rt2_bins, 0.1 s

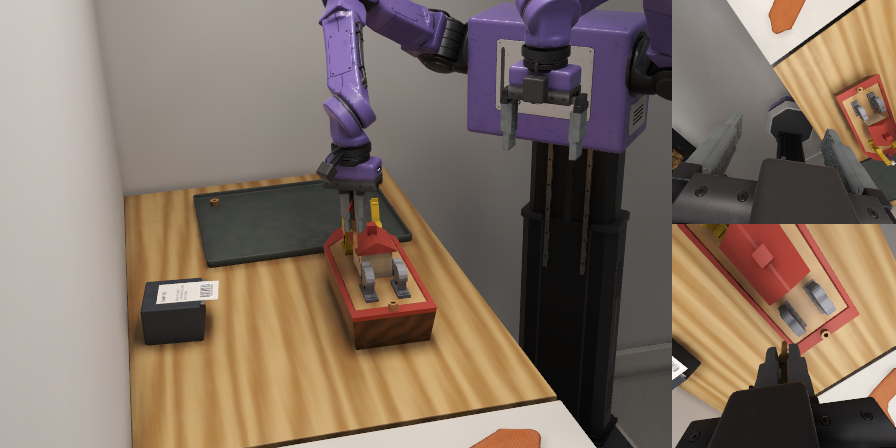R 572 -171 1041, -1 0 -100, -24 97 1, 13. L 585 176 1246, 0 0 -100, 0 -100 0, 94. Base. Camera 1896 671 1739, -76 -51 -41, -54 84 -4

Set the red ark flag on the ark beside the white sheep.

0 132 146 118 128 128 153 255 128 128 128 128 128 128 0 128 128 128
